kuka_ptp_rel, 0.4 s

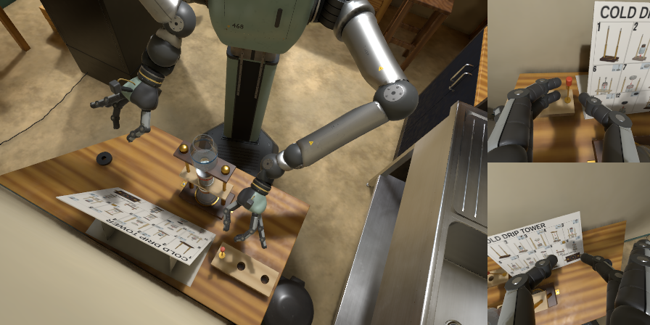R joints 146 27 -139 136 -74 -14 -54, 526 -298 401, 60 -41 -69, -54 -84 3, 36, tips 0 -27 145, 23 99 132, 0 26 146, -23 103 129. L joints 91 27 -129 97 1 -38 -159, 692 32 182, 77 -36 -53, -44 -90 -3, 28, tips 0 25 144, 23 -20 146, 0 -21 146, -23 -100 131. Torso joints 793. Base. Camera 900 13 1039, -46 2 -89, -13 99 9

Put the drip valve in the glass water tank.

R: PTP_REL {A1 -0.03, A2 0.01, A3 -0.01, A4 -0.06, A5 0.02, A6 -0.01, A7 -0.06}
R: GRIP(36.3)
L: PTP_REL {A1 -0.33, A2 -0.50, A3 0.12, A4 -0.96, A5 -0.04, A6 0.39, A7 0.12}
L: GRIP(31.0)
L: SET_thumb({thumb_x 0.0, thumb_y 8.6, thumb_z 2.9})
L: SET_index({index_x 0.0, index_y -7.9, index_z 2.0})
L: SET_middle({middle_x 0.0, middle_y -7.8, middle_z 2.0})
L: SET_ring({ring_x 0.0, ring_y -3.0, ring_z -3.0})
